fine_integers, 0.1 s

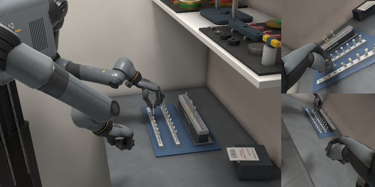R 442 -18 157, 1 0 -100, 46 89 0, 0, tips 36 77 95, 30 110 121, 6 41 65, -13 37 59. L 386 402 113, 7 4 -100, -81 -58 -8, 8, tips 23 -40 123, 24 -54 123, 6 -76 125, -15 -76 121. Base. Camera 890 -783 804, -38 81 -44, 91 41 -4
44200,-1817,15747,7387,30462,20,0,3556,7697,9475,2952,11010,12088,560,4051,6462,-1301,3744,5943,38586,40205,11331,-27363,14023,-647,792,2291,-4049,12299,2414,-5403,12348,560,-7577,12481,-1519,-7611,12109,0,0,0

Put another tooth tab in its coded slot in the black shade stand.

44222,-1814,15742,7384,30459,20,0,3552,7701,9473,2943,11006,12091,560,4028,6497,-1278,3725,5942,41690,39694,14820,-27364,14023,-646,0,2414,-5514,11718,2316,-4127,11756,560,-7541,12475,-1565,-7608,12107,-3,1,0
